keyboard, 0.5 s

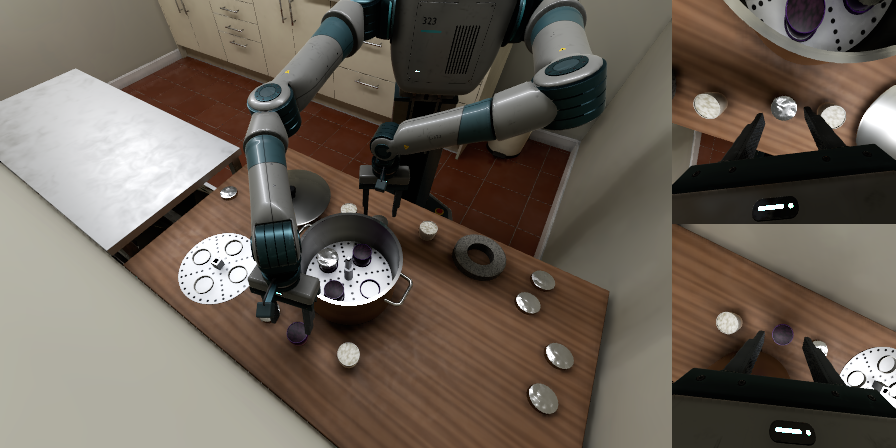R -123 672 237, -4 99 -15, -95 1 32, 72. L 107 720 588, 1 100 0, -100 1 8, 74. Base. Camera 1586, -3 80 60, 100 4 0

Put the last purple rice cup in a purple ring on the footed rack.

R> a1 f18 s1 e1 L> f1
